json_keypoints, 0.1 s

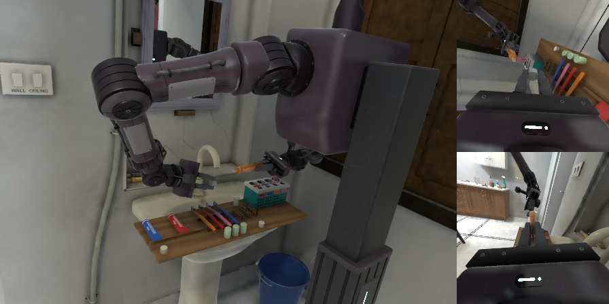R 324 -33 235, 3 100 0, 97 -3 24, 8. L 323 164 206, -3 -95 -31, -20 31 -93, 21. Base. Camera -432 693 623, 75 -58 -31, -58 -81 11
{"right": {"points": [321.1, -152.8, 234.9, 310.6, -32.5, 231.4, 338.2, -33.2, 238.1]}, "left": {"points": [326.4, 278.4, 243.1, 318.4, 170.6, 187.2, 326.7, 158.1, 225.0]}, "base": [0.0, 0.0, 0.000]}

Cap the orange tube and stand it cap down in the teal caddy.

{"right": {"points": [321.1, -153.2, 234.9, 311.1, -32.9, 231.5, 337.9, -33.6, 238.1]}, "left": {"points": [329.0, 256.9, 236.4, 321.4, 138.5, 216.2, 329.4, 136.5, 234.6]}}
